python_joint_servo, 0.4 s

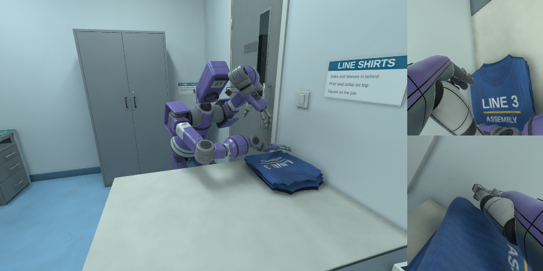R joints 103 5 -86 93 48 -35 25, 456 268 839, 11 39 -91, 27 87 40, 28, tips 56 104 74, 27 141 99, 4 153 103, -18 141 101. L joints 161 1 -99 65 97 -115 61, 512 15 1128, -35 37 -86, -92 -30 24, 96, tips 15 12 123, 21 -106 124, 4 -106 126, -12 -107 121. Torso joints 314. Base. Camera 1126 -679 1334, -80 52 -30, 55 83 -2
right.servo_j([1.797, 0.084, -1.503, 1.626, 0.834, -0.609, 0.438])
right.gripper.move(0.028)
right.move_thumb(0.056, 0.104, 0.074)
right.move_index(0.027, 0.141, 0.099)
right.move_middle(0.004, 0.153, 0.103)
right.move_ring(-0.018, 0.141, 0.101)
left.servo_j([2.815, 0.016, -1.727, 1.132, 1.690, -2.014, 1.057])
left.gripper.move(0.096)
left.move_thumb(0.015, 0.012, 0.123)
left.move_index(0.021, -0.106, 0.124)
left.move_middle(0.004, -0.106, 0.126)
left.move_ring(-0.012, -0.107, 0.121)
torso.move(0.314)
base.move(0.000, 0.000, 0.000)

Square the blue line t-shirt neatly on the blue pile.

right.servo_j([1.799, 0.101, -1.504, 1.646, 0.834, -0.610, 0.443])
right.gripper.move(0.030)
right.move_index(0.027, 0.143, 0.097)
right.move_ring(-0.017, 0.144, 0.098)
left.servo_j([2.814, 0.015, -1.727, 1.133, 1.690, -2.014, 1.058])
left.move_index(0.021, -0.105, 0.124)
left.move_ring(-0.012, -0.106, 0.122)
